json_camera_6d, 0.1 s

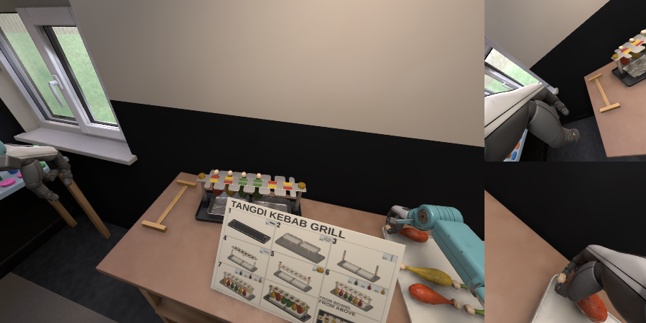R 540 247 708, 0 81 59, 37 -55 75, 6, tips 16 37 124, 16 70 125, 7 45 63. L -414 60 440, 0 81 59, 10 59 -80, 20, tips 15 -22 124, 15 -71 126, 6 -43 74. Base. Head -6 36. Camera 643, 0 -80 -59
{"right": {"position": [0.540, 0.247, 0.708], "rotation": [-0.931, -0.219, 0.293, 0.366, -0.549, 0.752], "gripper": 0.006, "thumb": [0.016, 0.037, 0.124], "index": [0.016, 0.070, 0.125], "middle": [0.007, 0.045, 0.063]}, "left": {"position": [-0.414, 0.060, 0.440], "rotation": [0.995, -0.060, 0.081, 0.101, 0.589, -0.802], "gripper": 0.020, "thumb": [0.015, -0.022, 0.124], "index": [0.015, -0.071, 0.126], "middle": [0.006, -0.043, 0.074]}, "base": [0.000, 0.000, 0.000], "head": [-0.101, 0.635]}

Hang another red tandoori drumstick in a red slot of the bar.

{"right": {"position": [0.547, 0.220, 0.685], "rotation": [-0.930, -0.250, 0.270, 0.365, -0.551, 0.750], "gripper": 0.000, "thumb": [0.016, 0.041, 0.123], "index": [0.016, 0.063, 0.124], "middle": [0.007, 0.045, 0.063]}, "left": {"position": [-0.415, 0.060, 0.439], "rotation": [0.995, -0.060, 0.081, 0.101, 0.589, -0.802], "gripper": 0.020, "thumb": [0.015, -0.022, 0.124], "index": [0.015, -0.071, 0.126], "middle": [0.006, -0.043, 0.074]}, "base": [0.000, 0.000, 0.000], "head": [-0.101, 0.635]}
